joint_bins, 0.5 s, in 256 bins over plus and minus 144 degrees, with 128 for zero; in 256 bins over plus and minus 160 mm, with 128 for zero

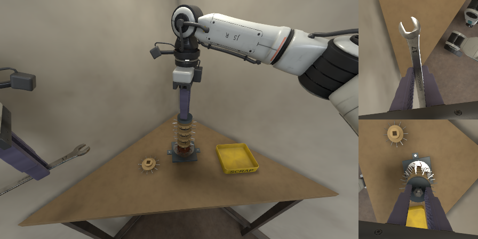R joints 105 17 -89 71 -78 100 -14, 525 -83 229, 0 0 -100, 93 -36 0, 27. L joints 138 64 -120 120 114 -93 -2, 359 290 221, 0 -1 -100, -80 -60 0, 17. Torso joints 326. Base. Camera 155 -12 505, 76 -11 -64, -14 -99 0

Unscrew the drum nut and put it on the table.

130 128 124 128 131 126 183 54 128 128 128 128 128 128 128 0 129 128 128 128
